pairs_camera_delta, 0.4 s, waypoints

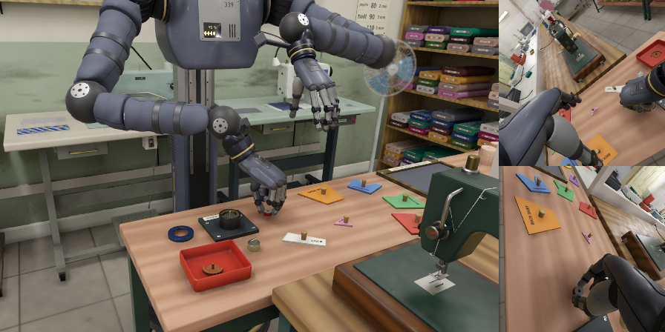R 42 97 889, -4 93 37, 97 13 -22, 5, tips 15 34 125, 15 63 125, 6 44 71, -10 40 63, -22 39 57. L 132 -108 898, -4 93 37, -44 -34 83, 96, tips 15 12 123, 21 -106 124, 4 -106 125, -13 -107 122, -28 -104 102. Camera 434, 4 -93 -36

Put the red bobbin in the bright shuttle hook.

R: position x=-12 y=-40 z=-28 rotation rx=-0.2 ry=+3.9 rz=+1.5 grip=-5 thumb thumb_x=+0 thumb_y=+6 thumb_z=-2 index index_x=+0 index_y=-5 index_z=-2 middle middle_x=+0 middle_y=+0 middle_z=-2 ring ring_x=+0 ring_y=+1 ring_z=-3 little little_x=+0 little_y=+1 little_z=-3 | L: position x=+0 y=+0 z=+0
